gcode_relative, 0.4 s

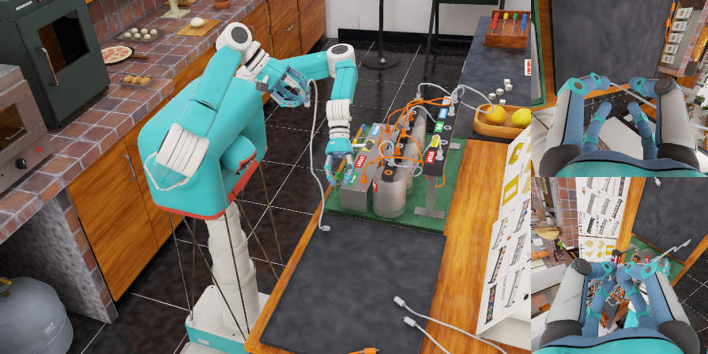R 409 -154 512, 70 12 -70, -64 55 -54, 6, tips 0 -13 120, 4 0 116, 0 6 116, -15 0 121. L 448 -14 171, 20 -69 -69, 81 -28 52, 36, tips 0 25 123, 25 0 123, 0 -25 123, -25 0 123. Base. Camera 849 -1213 1138, -38 71 -59, 91 40 -11

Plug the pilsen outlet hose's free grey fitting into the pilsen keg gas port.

T1 G91 G1 X5.9 Y1.2 Z1.0 A-0.1 B0.1 C-2.0 S0.0
T1 M100 (thumb) 0.0 -0.4 1.2
T1 M100 (ring) -0.1 0.0 -1.0
T2 G91 G1 X3.9 Y4.2 Z2.2 A1.6 B-3.2 C0.0 S36.3
